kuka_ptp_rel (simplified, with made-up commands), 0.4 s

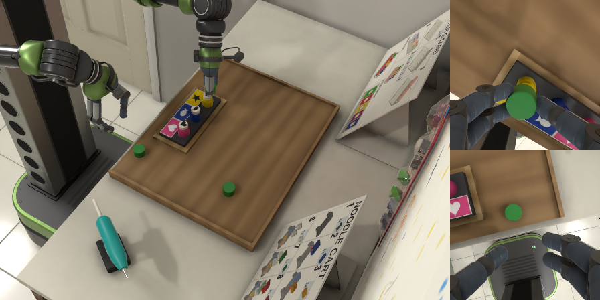R joints -11 -34 138 34 -78 105, 309 -129 135, 25 -4 -97, -15 -99 0, 36, tips 0 -27 146, 12 26 146, -12 26 146. L joints -10 -6 114 28 -84 131, 440 112 106, -2 5 -100, 47 -88 -6, 20, tips 0 17 143, 12 -20 146, -12 -20 146. Torso joints 697. Base. Camera 962 -787 1201, -28 54 -80, 87 50 3

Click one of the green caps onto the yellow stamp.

R: GRIP(35.9)
L: PTP_REL {A1 -0.86, A2 -0.39, A3 -0.33, A4 -0.78, A5 1.25, A6 0.14}
L: GRIP(5.4)
